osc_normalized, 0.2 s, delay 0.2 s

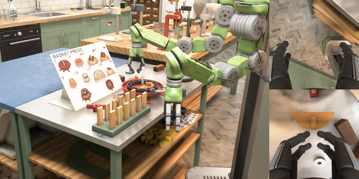R 574 -318 64, 0 3 -100, 99 15 1, 17, tips 19 -18 147, 18 16 146, -18 16 146, -18 -16 146. L 404 427 91, 0 0 -100, 0 -100 0, 126, tips 18 74 147, 18 -74 147, -18 -74 147, -18 74 147. Base. Camera 521 1514 630, 3 -93 -36, -100 -4 2

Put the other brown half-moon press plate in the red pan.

[-0.007, 0.039, 0.026, 0.002, 0.006, 0.000, 0.62, 0.000, 0.000, 0.000, 0.000, 0.000, 0.000, 0.000, 0.000, 0.000, 0.000, 0.000, 0.000, 0.000, 0.000, 0.000, 0.000, 0.000, 0.000, -1.00, 0.000, 0.000, 0.000, 0.000, 0.000, 0.000, 0.000, 0.000, 0.000, 0.000, 0.000, 0.000, 0.000, 0.000, 0.000]
